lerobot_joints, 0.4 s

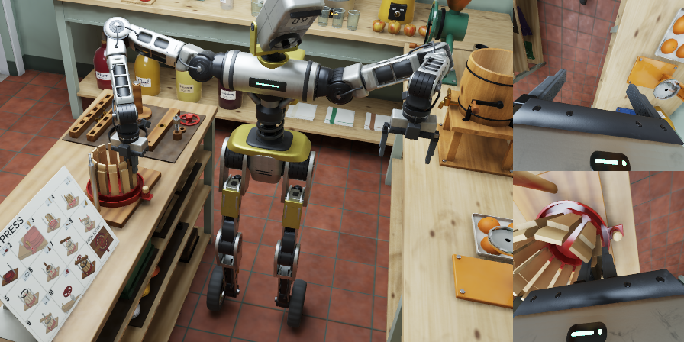R joints 15 106 -46 127 84 -56 36, 262 -409 135, 0 0 -100, 10 99 0, 13. L joints -7 119 21 95 120 -98 15, 366 423 427, 0 0 -100, 0 100 0, 110. Torso joints 483. Base. Camera 1664 251 1273, -79 -14 -60, -21 98 5
{"right_j1.pos": 15.0, "right_j2.pos": 105.8, "right_j3.pos": -46.5, "right_j4.pos": 127.0, "right_j5.pos": 83.9, "right_j6.pos": -56.1, "right_j7.pos": 36.2, "right_grip.pos": 12, "left_j1.pos": -7.2, "left_j2.pos": 119.2, "left_j3.pos": 20.6, "left_j4.pos": 95.2, "left_j5.pos": 120.3, "left_j6.pos": -98.2, "left_j7.pos": 14.6, "left_grip.pos": 100, "t1.pos": 482.7, "forward.pos": 0.0, "left.pos": 0.0, "turn_left.pos": 0.0}

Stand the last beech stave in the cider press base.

{"right_j1.pos": 14.9, "right_j2.pos": 105.6, "right_j3.pos": -46.6, "right_j4.pos": 126.8, "right_j5.pos": 83.6, "right_j6.pos": -56.1, "right_j7.pos": 36.3, "right_grip.pos": 26, "left_j1.pos": -7.3, "left_j2.pos": 119.2, "left_j3.pos": 20.7, "left_j4.pos": 95.2, "left_j5.pos": 120.3, "left_j6.pos": -98.2, "left_j7.pos": 14.6, "left_grip.pos": 100, "t1.pos": 482.7, "forward.pos": -0.2, "left.pos": 0.0, "turn_left.pos": 0.0}
